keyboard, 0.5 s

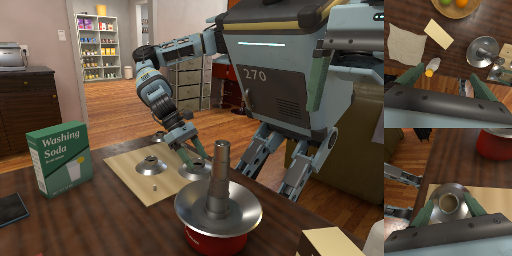R 28 364 662, 56 75 -35, -54 0 -84, 73. L 212 80 273, 0 100 0, -61 0 79, 110. Camera 407, 1 36 93, 100 -3 0

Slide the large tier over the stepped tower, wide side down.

R> x37
